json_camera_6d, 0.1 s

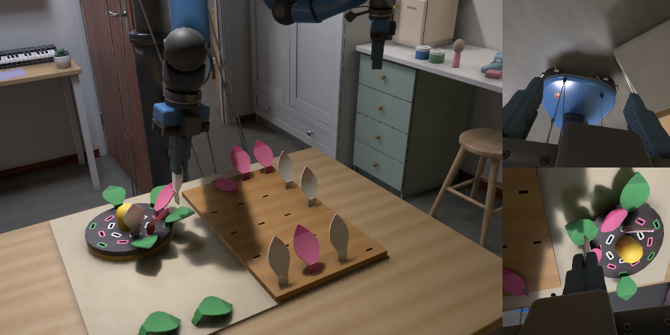R -140 -3 944, -11 91 40, -81 15 -57, 3. L 376 -322 1470, 3 89 45, -19 45 -87, 94. Base. Camera 581, -3 -89 -45
{"right": {"position": [-0.140, -0.003, 0.944], "rotation": [0.578, 0.383, -0.721, -0.809, 0.150, -0.569], "gripper": 0.003}, "left": {"position": [0.376, -0.322, 1.470], "rotation": [0.982, 0.056, -0.183, -0.188, 0.451, -0.872], "gripper": 0.094}, "base": [0.000, 0.000, 0.000]}

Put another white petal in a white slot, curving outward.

{"right": {"position": [-0.175, 0.008, 0.946], "rotation": [0.237, 0.463, -0.854, -0.956, -0.044, -0.290], "gripper": 0.004}, "left": {"position": [0.376, -0.322, 1.470], "rotation": [0.982, 0.055, -0.183, -0.188, 0.451, -0.872], "gripper": 0.094}, "base": [0.000, 0.000, 0.000]}
